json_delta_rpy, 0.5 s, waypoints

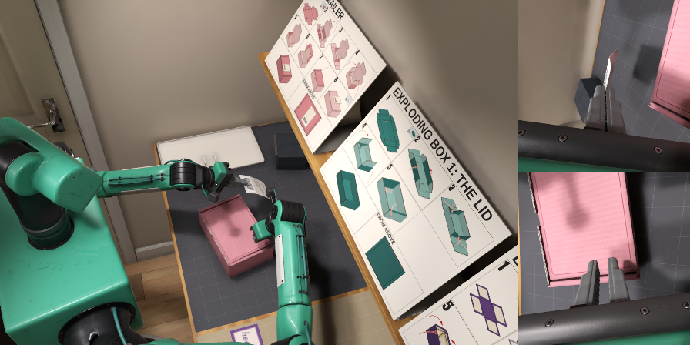R 544 83 121, -18 37 -91, 98 3 -18, 12. L 573 258 168, 86 -11 -50, -50 7 -87, 0. Base. Camera 141 -590 1335, 32 56 -76, 89 -46 4

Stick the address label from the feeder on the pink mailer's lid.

{"right": {"position": {"x": -0.3, "y": -0.8, "z": 0.3}}, "left": {"position": {"x": -104.1, "y": -90.2, "z": -0.8}, "rotation": {"roll": -0.2, "pitch": 0.2, "yaw": 8.6}}}
